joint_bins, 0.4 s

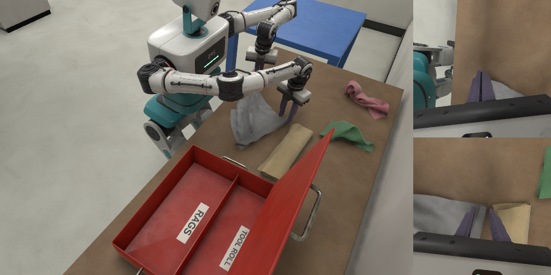R joints 102 -9 -101 60 107 -86 -7, 480 95 36, 0 0 -100, 96 -27 0, 36. L joints 100 55 -81 140 107 -97 17, 279 189 72, 1 0 -100, 94 35 1, 2. Torso joints 287. Base. Camera 704 -803 904, -38 53 -76, 81 59 1

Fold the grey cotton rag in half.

125 127 121 130 129 136 128 72 128 128 128 128 129 128 128 0 127 128 128 128
